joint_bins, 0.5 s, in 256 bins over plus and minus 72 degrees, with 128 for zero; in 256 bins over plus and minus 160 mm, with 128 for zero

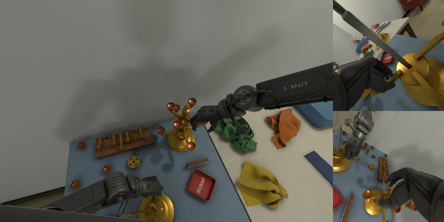R joints 114 35 -147 113 -34 13 117, 433 -100 292, 0 0 -100, 14 99 0, 40, tips 13 13 104, 20 66 106, 5 66 105, -9 34 56, -18 33 50. L joints -10 42 -49 123 -151 47 153, 235 67 112, 8 0 -100, -23 97 -2, 8, tips 12 -29 104, 20 -49 106, 5 -50 106, -9 -36 47, -18 -35 43. Torso joints 931. Base. Head 5 53. Camera 127 6 793, 60 5 -80, 9 -100 0

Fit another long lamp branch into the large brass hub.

130 128 128 129 128 128 128 126 128 128 128 128 128 128 128 128 128 128 128 128 128 128 128 123 124 135 129 130 132 122 52 128 134 129 128 124 129 128 123 129 128 128 128 128 128 128 127 128 128 128 128 128
